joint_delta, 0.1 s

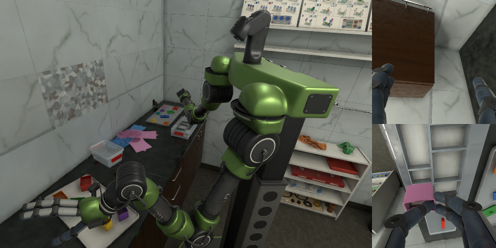R joints 78 40 63 -40 -107 -59, 134 -865 125, -4 -32 -95, 92 -38 9, 0, tips 0 -6 144, 12 7 146, -12 7 146. L joints 16 16 135 4 -109 6, 615 359 400, 96 26 -14, -11 -13 -98, 126, tips 0 75 145, 12 -74 147, -12 -74 147. Torso joints 688. Base. Camera 321 691 866, -9 -88 -46, -100 7 6

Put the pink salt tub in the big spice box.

R500497498501504503501t500517492i500484492m500485493 Li500500500m500500500 B500500500
